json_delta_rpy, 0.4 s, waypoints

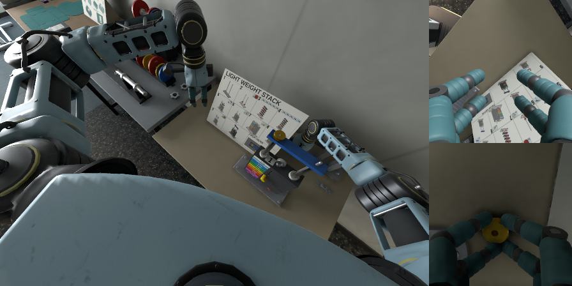R 542 -265 18, 1 0 -100, 37 93 0, 9, tips 20 -17 130, 19 8 127, -19 8 127, -19 -5 125. L 443 201 328, 0 1 -100, 91 41 0, 37, tips 19 27 131, 19 -26 131, -19 -27 131, -19 26 131. Base. Camera 113 22 714, 42 15 -90, 34 -94 0

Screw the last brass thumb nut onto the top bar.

{"right": {"position": {"x": 0.0, "y": 0.1, "z": 6.7}, "grip": 0.18, "thumb": {"thumb_x": -0.5, "thumb_y": -6.3, "thumb_z": 0.3}, "index": {"index_x": 0.0, "index_y": 5.4, "index_z": 0.2}, "middle": {"middle_x": 0.0, "middle_y": 4.0, "middle_z": 0.2}, "ring": {"ring_x": 0.0, "ring_y": -5.3, "ring_z": 1.1}}, "left": {"position": {"x": 0.0, "y": -0.2, "z": 0.0}, "thumb": {"thumb_x": 0.0, "thumb_y": -0.1, "thumb_z": 0.0}, "index": {"index_x": 0.0, "index_y": 0.1, "index_z": 0.1}, "middle": {"middle_x": 0.0, "middle_y": 0.3, "middle_z": -0.1}, "ring": {"ring_x": 0.0, "ring_y": -0.3, "ring_z": -0.1}}, "base": {"forward": 0.1, "left": 0.0, "turn_left": 0.0}}
